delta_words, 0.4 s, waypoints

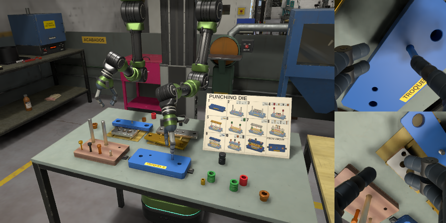R -332 486 1239, 0 100 0, 85 0 53, 33, tips 0 -26 146, 12 24 146, -12 24 146. L 2 581 947, 1 100 -4, 16 -4 -99, 49, tips 0 34 146, 12 -32 147, -12 -32 146. Base. Camera 1540, -1 40 92, 100 2 0

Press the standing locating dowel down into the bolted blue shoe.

R near 1 open 1t500500500i500500500m500500500 L right 1 down 16 away 2 tipaway 2 open 3t500503501i500499500m500501500 B500500500
